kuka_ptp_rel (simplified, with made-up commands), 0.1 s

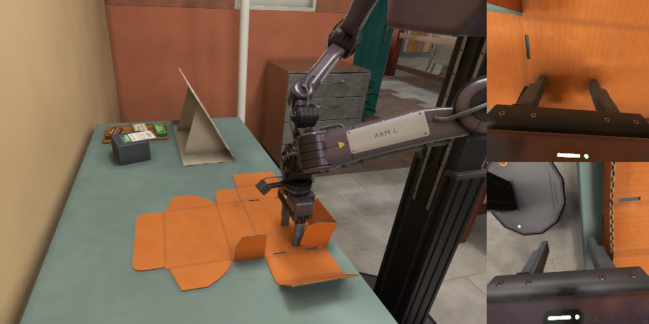R joints -6 37 -40 91 -42 -44 -5, 266 -167 802, 0 16 -99, 100 -1 0, 62. L joints 20 12 -51 60 -45 -56 86, 396 62 795, 0 0 -100, -2 -100 0, 70. Torso joints 946. Base. Camera 694 659 1314, -24 -86 -45, -97 25 4

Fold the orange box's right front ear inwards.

R: PTP_REL {A1 1.54, A2 -1.09, A3 0.24, A4 -1.53, A5 -1.16, A6 -0.15, A7 0.05}
R: GRIP(61.9)
L: GRIP(70.4)
